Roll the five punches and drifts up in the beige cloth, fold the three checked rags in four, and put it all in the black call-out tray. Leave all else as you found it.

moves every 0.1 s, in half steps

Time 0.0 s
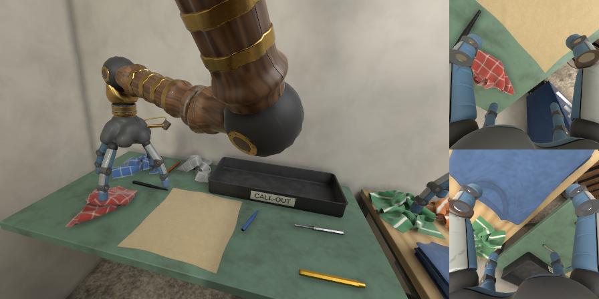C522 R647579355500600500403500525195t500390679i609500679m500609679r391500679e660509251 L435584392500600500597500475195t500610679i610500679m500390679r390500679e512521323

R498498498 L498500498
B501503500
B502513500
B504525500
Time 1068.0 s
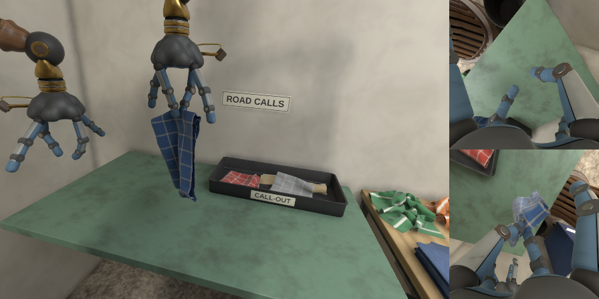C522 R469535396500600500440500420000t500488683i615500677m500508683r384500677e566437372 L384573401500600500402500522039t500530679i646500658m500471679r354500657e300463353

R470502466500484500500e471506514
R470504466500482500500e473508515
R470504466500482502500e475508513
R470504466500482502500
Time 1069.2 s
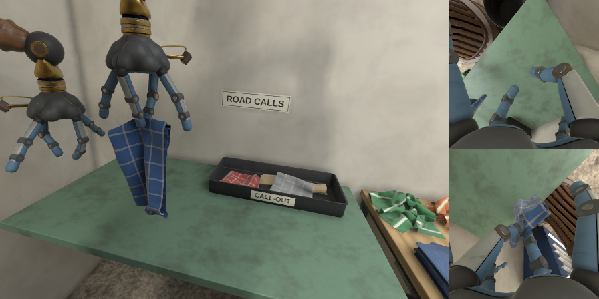C522 R451538379500600500471500404000t500488683i615500677m500508683r384500677e552439378 L384573401500600500402500522039t500530679i646500658m500471679r354500657e300463353

R502498496500500500500
hold
hold
hold
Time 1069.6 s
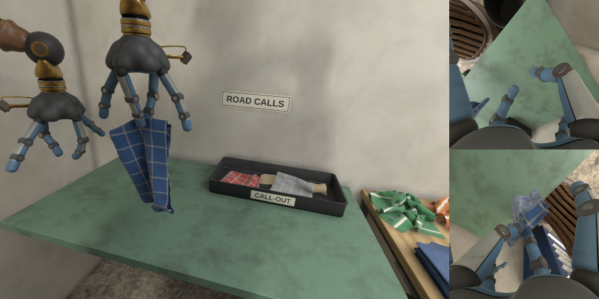C522 R451538379500600500471500404000t500488683i615500677m500508683r384500677e552439378 L384573401500600500402500522039t500530679i646500658m500471679r354500657e300463353

hold
hold
hold
hold
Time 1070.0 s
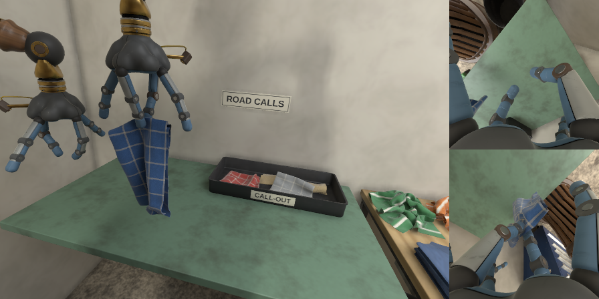C522 R451538379500600500471500404000t500488683i615500677m500508683r384500677e552439378 L384573401500600500402500522039t500530679i646500658m500471679r354500657e300463353

hold
hold
hold
hold
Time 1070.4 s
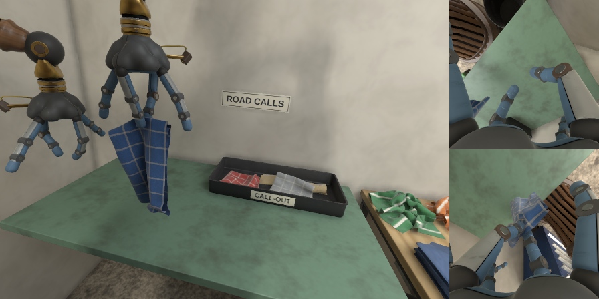C522 R451538379500600500471500404000t500488683i615500677m500508683r384500677e552439378 L384573401500600500402500522039t500530679i646500658m500471679r354500657e300463353

hold
hold
hold
hold
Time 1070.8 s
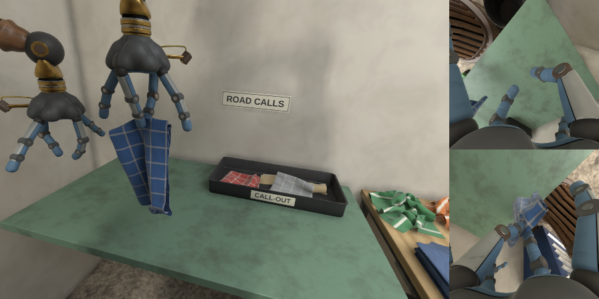C522 R451538379500600500471500404000t500488683i615500677m500508683r384500677e552439378 L384573401500600500402500522039t500530679i646500658m500471679r354500657e300463353

hold
hold
hold
hold
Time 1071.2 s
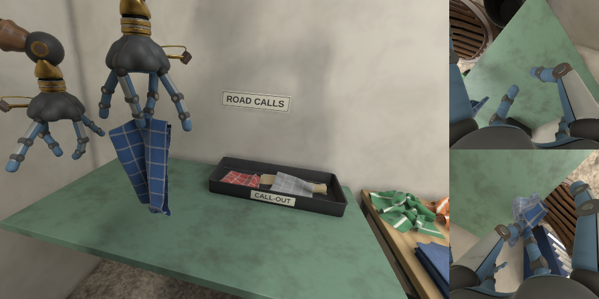C522 R451538379500600500471500404000t500488683i615500677m500508683r384500677e552439378 L384573401500600500402500522039t500530679i646500658m500471679r354500657e300463353

hold
hold
hold
hold
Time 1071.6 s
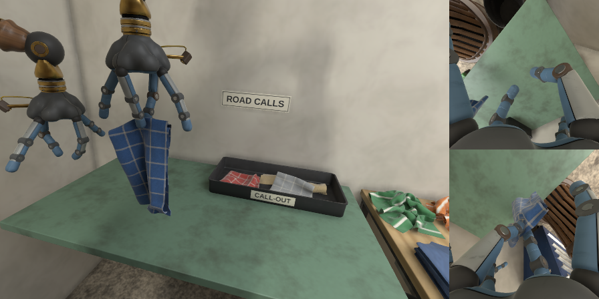C522 R451538379500600500471500404000t500488683i615500677m500508683r384500677e552439378 L384573401500600500402500522039t500530679i646500658m500471679r354500657e300463353

hold
hold
hold
hold
hold
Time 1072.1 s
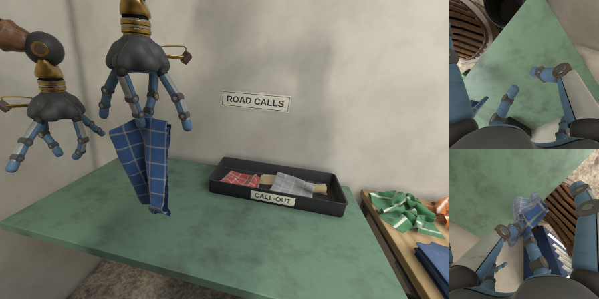C522 R451538379500600500471500404000t500488683i615500677m500508683r384500677e552439378 L384573401500600500402500522039t500530679i646500658m500471679r354500657e300463353

hold
hold
hold
hold
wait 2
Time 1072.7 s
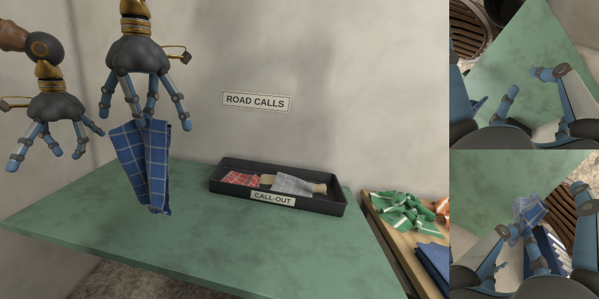C522 R451538379500600500471500404000t500488683i615500677m500508683r384500677e552439378 L384573401500600500402500522039t500530679i646500658m500471679r354500657e300463353

hold
hold
hold
hold
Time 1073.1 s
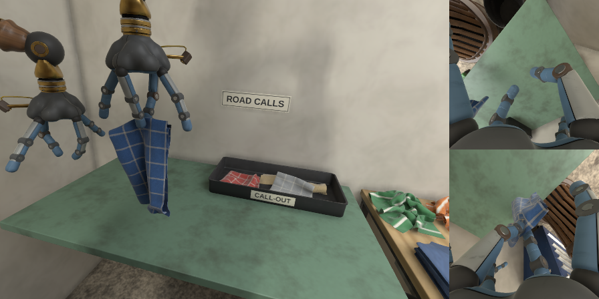C522 R451538379500600500471500404000t500488683i615500677m500508683r384500677e552439378 L384573401500600500402500522039t500530679i646500658m500471679r354500657e300463353

hold
R498500492498498500500
R495502484496498500500
R489506473494500502500
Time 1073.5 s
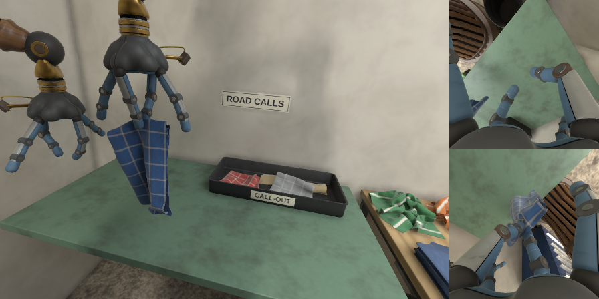C522 R450539377500600498472498404000t500488683i615500677m500508683r384500677e551440379 L384573401500600500402500522039t500530679i646500658m500471679r354500657e300463353

R486506465494500504500
R486508463492498504500e490512505
R486510463490498501500e488516507
R486510463490498501500e490522507
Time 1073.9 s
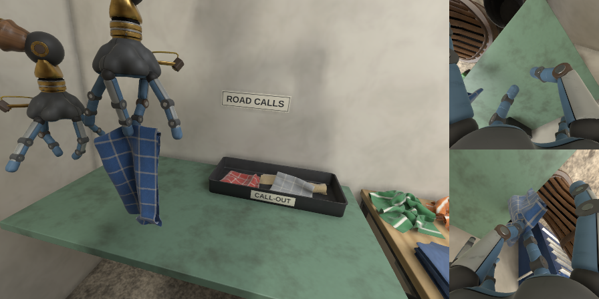C522 R447541369498600491473491404000t500488683i615500677m500508683r384500677e549443380 L384573401500600500402500522039t500530679i646500658m500471679r354500657e300463353

R486510465492498504500
R488512465492498504500
R490514463490498503500
R490516463488498503500
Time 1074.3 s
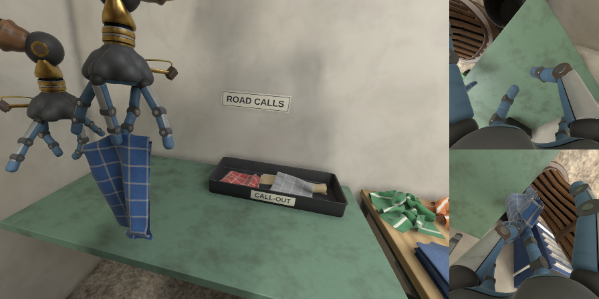C522 R444544362496599485474485405000t500488683i615500677m500508683r384500677e547449381 L384573401500600500402500522039t500530679i646500658m500471679r354500657e300463353

R490516465488498503500e492526506
R492518465490498503500
R494518466492500504500
R494520466492500504500
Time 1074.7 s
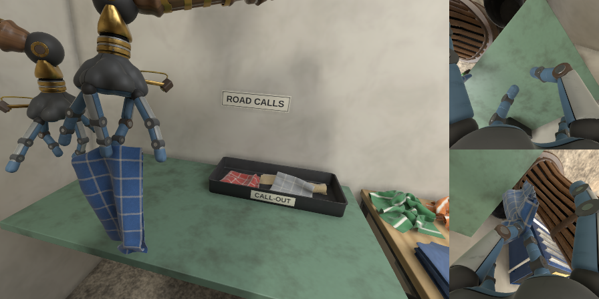C522 R441548354494597476476476406000t500488683i615500677m500508683r384500677e546454382 L384573401500600500402500522039t500530679i646500658m500471679r354500657e300462354

R494520468494500502500
R496524468494500502500
R496524470492500504500
R495528474492500504500e496528502
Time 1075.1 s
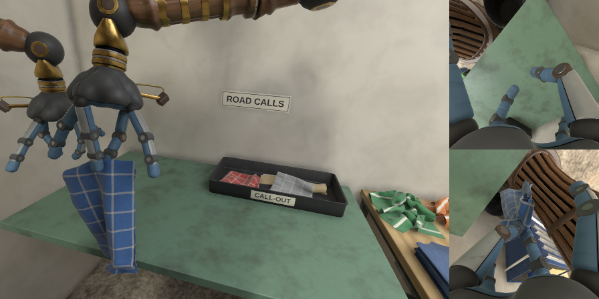C522 R440554347492595471476470408000t500488682i615500677m500508683r384500677e545461382 L384573401500600500402500522039t500530679i646500658m500471679r354500657e300462354

R497530478492500502500
R497532482492500502500
R499534486
R501538488498500502500
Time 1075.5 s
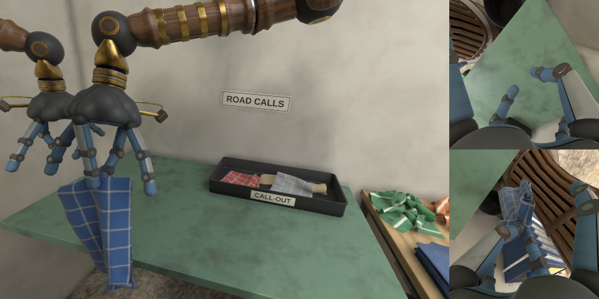C522 R439561344492594466477466409000t500488682i615500677m500508683r384500677e544468382 L384573401500600500402500522039t500530679i646500658m500471679r354500657e300463353

R501536490498500502500
R500538492e492526498
R500538494e488518499
R498538494500500500500
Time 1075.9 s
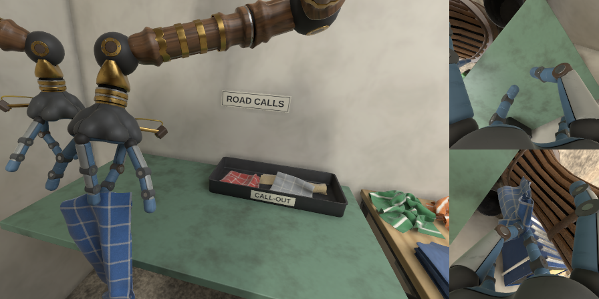C522 R439569343491593465477464409000t500488682i615500677m500508683r384500677e543473382 L384573401500600500402500522039t500530679i646500658m500471679r354500657e300462353

R500538494498500500500
R502536496
R502538496
R502538496500502502500e496524496
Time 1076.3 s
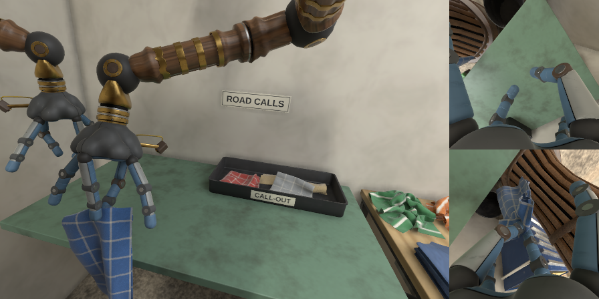C522 R439578343492593464477463410000t500488682i615500677m500508683r384500677e542480381 L384573401500600500402500522039t500530679i646500658m500471679r354500657e300463353

R502538498e496522496
R502538500500500500500e494520498
R502536500
R504536502
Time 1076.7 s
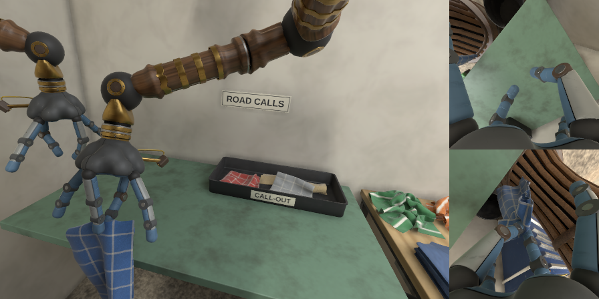C522 R439587343491593463477462410000t500488682i615500677m500508683r384500677e541484381 L384573401500600500402500522039t500530679i646500658m500471679r354500657e300463353

R504536504
R504536506
R504538504
R504536508e494520496
